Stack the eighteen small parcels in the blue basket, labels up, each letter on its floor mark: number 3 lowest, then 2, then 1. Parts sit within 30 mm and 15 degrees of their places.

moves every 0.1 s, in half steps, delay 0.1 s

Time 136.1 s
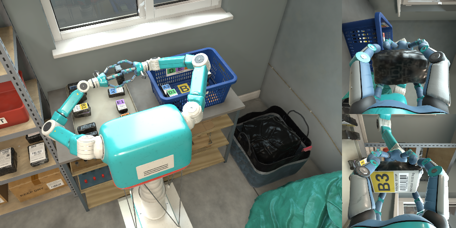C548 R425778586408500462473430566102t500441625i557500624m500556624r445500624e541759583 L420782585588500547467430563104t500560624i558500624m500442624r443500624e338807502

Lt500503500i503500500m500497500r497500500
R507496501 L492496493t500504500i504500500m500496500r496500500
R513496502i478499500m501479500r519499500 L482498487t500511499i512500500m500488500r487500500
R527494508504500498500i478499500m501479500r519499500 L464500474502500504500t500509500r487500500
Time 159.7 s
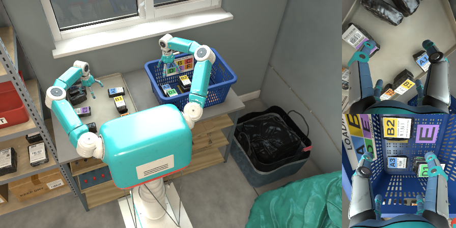C548 R488798621505600502461504408126t500427623i573500623m500573623r427500623e541736573 L363820599506598521475481595122t500568623i568500623m500432623r432500623e349761516

R394462452 L389510520517556511500
R391478451499500503500e423482495 L409512516514544509500
R387492448 L439510509510530506500
R386502449500500504500 L468506503507518505500
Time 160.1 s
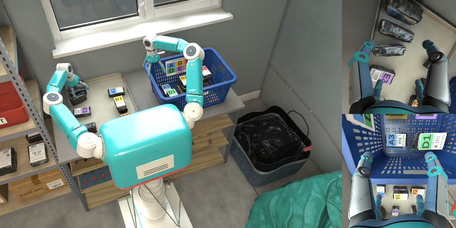C548 R464793611504600501460503408126t500427623i573500623m500573623r427500623e524733572 L343823602508596528509471595122t500568623i568500623m500432623r432500623e346768515

R387512448
R393526450499500503500
R396542453499500503500 L502496499
R400556455
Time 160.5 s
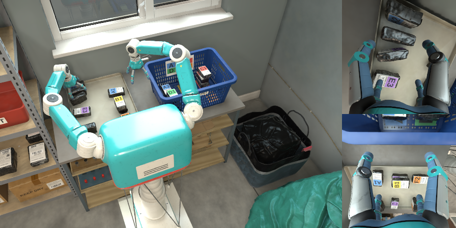C548 R440799600502600501460502408126t500427623i573500623m500573623r427500623e505736571 L341823603508595530512470595122t500568623i568500623m500432623r432500623e345769515

R405566457500500504500
R412568460
R420564463
R434552469
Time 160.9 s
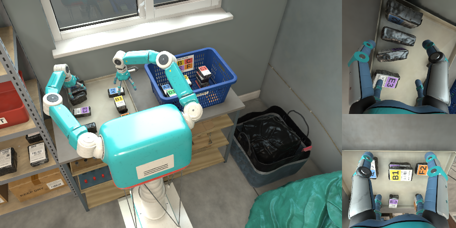C548 R420814591501600500460501408126t500427623i573500623m500573623r427500623e488746569 L341823603508595530512470595122t500568623i568500623m500432623r432500623e345769515

R455534478501500502500
R476516488
R493504495
R499498498
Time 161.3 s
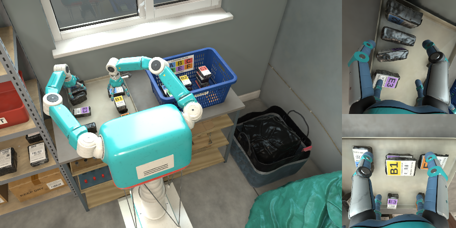C548 R414820588500600500460500408126t500427623i573500623m500573623r427500623e482751567 L341823603508595530512470595122t500568623i568500623m500432623r432500623e345769515

hold
hold
R501512497 L500498500t500491500i491500500m500508500r509500500
R500530496 L500500500t500488500i487500500m500512500r512500500
R498552492500502500500 Lt500489500i488500500m500512500r512500500
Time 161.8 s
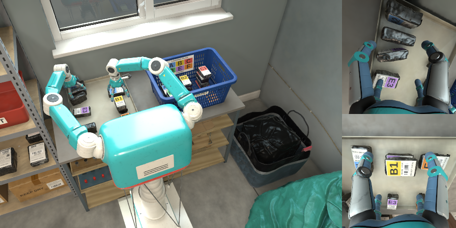C548 R413823588500600500460500408126t500427623i573500623m500573623r427500623e481752568 L341823603508595530512470595109t500561624i561500623m500439623r439500623e345769515

R497568490 Lt500493500i488500500m500511500r512500500
R500568491 L501496497t500495500i488500500m500512500r512500500
R502558495498500501500 Lt500496500i488500500m500512500r512500500
R501538497 Lt500495499i495500500m500510500r505500500
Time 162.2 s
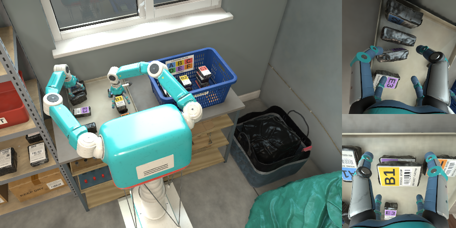C548 R413838586500600500459500409126t500427623i573500623m500573623r427500623e480760569 L341824603508595530512470595087t500553624i547500623m500452623r453500623e345769515

R499522498 L501498497t500493500i495500500m500505500r505500500
R499508498 L501506497t500491500m500503500
L499518498t500501500i496500500m500503500r504500500
L498544501499498498500t500497500i489500499m500511499r511500499
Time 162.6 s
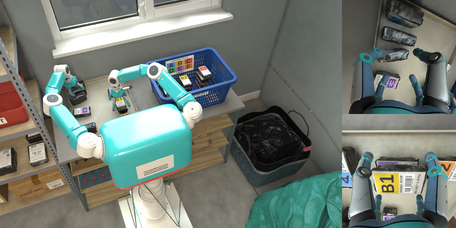C548 R413841586500600499459499409126t500427623i573500623m500573623r427500623e479762569 L341826603508595530512470595074t500545623i543500623m500458623r457500623e345770515

L496566502499496498500t500499500i499500500m500501500r501500500
L496570500500496500500t500492499i493500499m500507499r507500499
L497560499t500496499i504500500m500495500r496500500
L499542498500498500500t500498500
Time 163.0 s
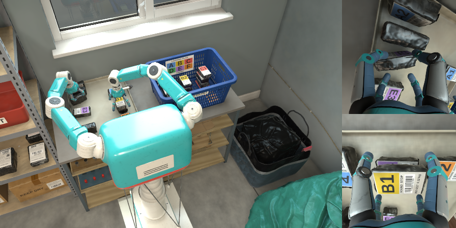C548 R413841586500600499459499409126t500427623i573500623m500573623r427500623e479762569 L340840603507595529509470595065t500541623i537500623m500463623r463500623e346778516

L502526499
L502510499
hold
hold
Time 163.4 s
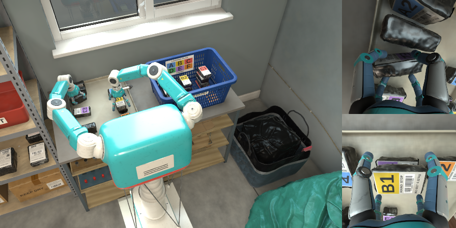C548 R413841586500600499459499409126t500427623i573500623m500573623r427500623e479762569 L340844603507595529509470595070t500542623i541500623m500458623r459500623e346780517

R501498497t500504500i495500500m500495500r505500500 Lt500496500i496500500m500504500r504500500
R501500497t500512500i487500500m500488500r512500500 L500498500t500488500i488500500m500512500r512500500
Rm500488500r512500500 Lt500488500
Rt500510500i489500500m500489500r511500500 Lt500494500i495500500m500505500r505500500
Rt500507500i489500500m500489500r511500500 L501492497t500496498i494500498m500507498r506500498
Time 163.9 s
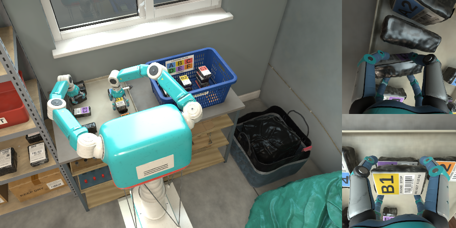C548 R413841586500600499459499409109t500439623i560500623m500561623r440500623e479762569 L340844603507595529509470595057t500535624i535500623m500464624r465500623e346781517

Rt500506500i495500500m500490500r510500500 L501486497t500491496i486500495m500515495r514500495
Rt500495500i499500500m500499500r501500500 L503472496500502500500t500487495i481500494m500520493r520500493
R502496499t500501501i490500501m500491501r508500501 L508458494502508499500r518500494
R502488499t500508502i480500501m500483501r517500501 L521446484503522496500i483500495
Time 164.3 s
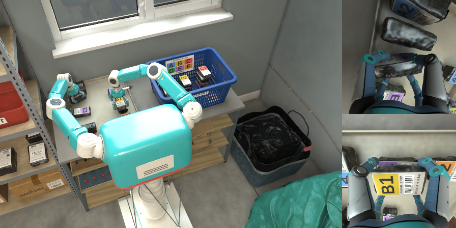C548 R413841586500600499459499409107t500438624i558500623m500558623r443500623e479762569 L341840603509595529511470595054t500534622i533500622m500466623r466500622e345778516

R502478499t500514502i475500500m500477500r523500500e497484495 L534444475501538493500
R507458501e504470495 L551450464503556489500
R516440505m500478500e519462501 L563460456509570486500
R534422514 L569468451516576483500e469498467
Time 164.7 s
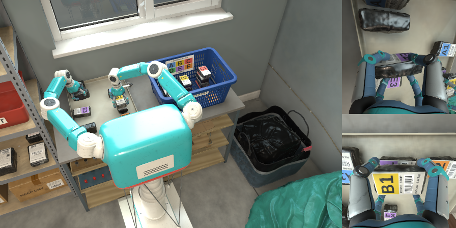C548 R415834587500600500459499409103t500440624i556500623m500557624r446500624e481756569 L352830596526593525545465582054t500533622i533500622m500466623r466500622e340774510

R554412521 L571472450519576481500
R571404528 L572478451526574480500
R581402534 L572488451529572478500
R584404535 L569502451535570477500
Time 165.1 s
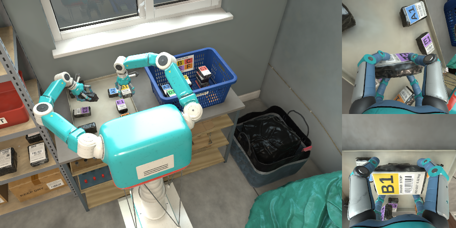C548 R429814594499600500459500409103t500440624i556500623m500557624r446500624e496742571 L368826585552583519573445540054t500533622i533500622m500466623r466500622e334777503

R585404537 L572512451539568475500
R586408536 L572522451543564475500
R592416538 L570530452547560473500
R599436543 L565532455547552473500
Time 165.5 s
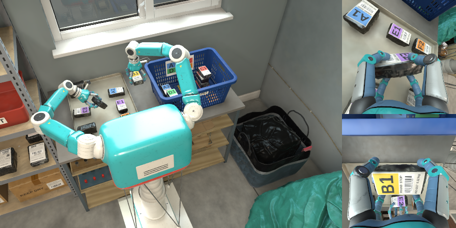C548 R448795602499600500459500409103t500440624i556500623m500556624r446500624e514733572 L384831575574566512567428483054t500533622i533500622m500466623r466500622e331790497

R605456547 L558528461546542476500
R614480549 L543520471535530482500
R616498550e580504501 L527512482523520488500
R614520551 L513504491
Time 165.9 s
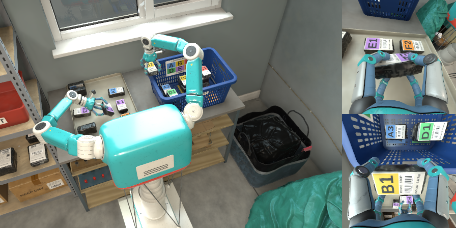C548 R472790613499600500459500409103t500440624i556500623m500556624r446500624e532733572 L394835568585552509548429449054t500533622i533500622m500466623r466500622e331802494

R609534549 L504500495
R607550546 L501498497500500500500
R605560545
R603564546
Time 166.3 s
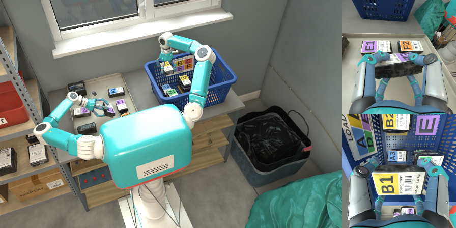C548 R495801624499600500459500409103t500440624i556500623m500556624r446500624e547739573 L394836568586551508547429448054t500533622i533500622m500466623r466500622e331802493

R602564544501500497500
R596560540e535530502
R585552537
R561536527
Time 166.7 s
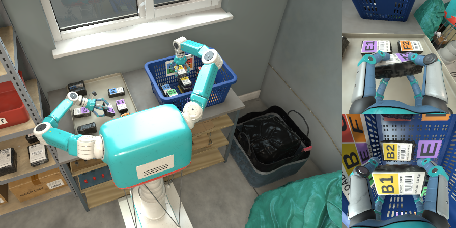C548 R516815634500600500459500409103t500440624i556500623m500556624r446500624e555747574 L394836568586551508548429448054t500533622i533500622m500466623r466500622e331802493

R540522515
R519506506t500511501m501478500
Rm501478500
Rm501478500
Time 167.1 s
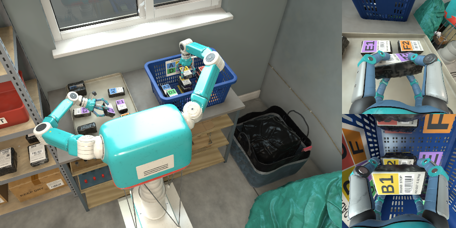C548 R521818636500600500459500409103t500440624i556500623m500556624r446500624e557749575 L394836568586551508548429448054t500533622i533500622m500466623r466500622e331802493

R499496498m501478500
Rm501478500
Rm502478500
R501506497m502478500 L501504497
R501522497501502502500m502478500 L499518498t500489497m499518494
R499538498499502503500m502478500 L500530500
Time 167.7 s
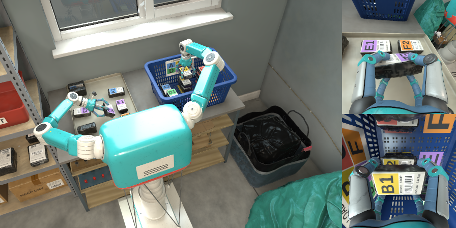C548 R521821636500600500459500409103t500440624i556500623m500556624r446500624e557750575 L394838568586551508548429448054t500533622i533500622m500466623r466500622e331803493

R499548498499500503500m502478500 L502536499m499518494
R499544498m502478500 L501532497m499518494
R501526497m502478500 L499520498m499518494
R501508497m502478500 L499508498m499518494
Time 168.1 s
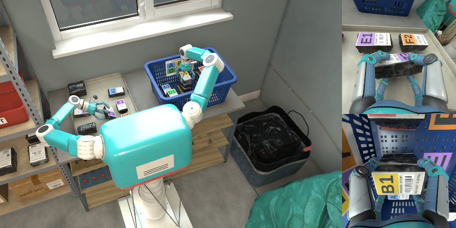C548 R521830636499600500459499409103t500440624i556500623m500556624r446500624e557754576 L394845568586551508548429448054t500534622i533500622m500466623r466500622e333807494

Rm502478500 Lm499518494
Rm502478500 Lm499518494
R501500497498500501500m502478500 Lm498518494
Rm502478500 Lm498518494
Rm502478500 Lm498518494
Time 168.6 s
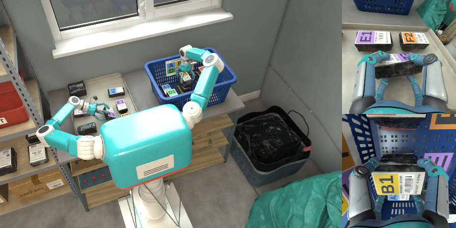C548 R521830636499600500459499409103t500440624i557500623m500556624r446500624e557754576 L394846568585551508548429448054t500534622i533500622m500466623r466500622e333807493

Rt500506501i488500501m501489501r510500500 Lt500494499i491500498m499509498r509500498
Rt500500501i500500501m500500501r500500501 Lt500499500i499500500m500501500r501500500
Rt500498500i501500500m500501500r499500500 L499494498t500501500i501500500m500499500r499500500
Rt500497500i502500500m500502500r498500500 Lt500503500i503500500m500498500r497500500
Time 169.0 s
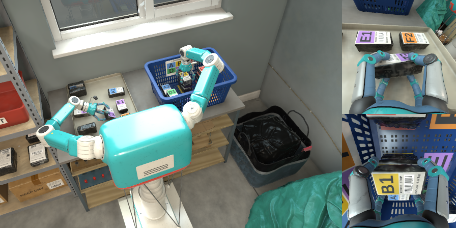C548 R521830636499600500459499409107t500438624i558500624m500558624r444500624e557754576 L394845568585551508548429448057t500535623i535500623m500464623r464500623e333807493

R502494499t500497500i503500500m500503500r497500500 L499494498t500504500i504500500m500497500r497500500
R502486499t500493499i508500500m500508500r490500500 L499496498t500508500i508500500m500492500r492500500
R499472498i510500499m500510499r488500499 L498494496t500516500i517500500m500482500r482500500
R501458497t500497499i506500499m500506499r492500499 L495494496t500523500i523500500m500474499r476500500
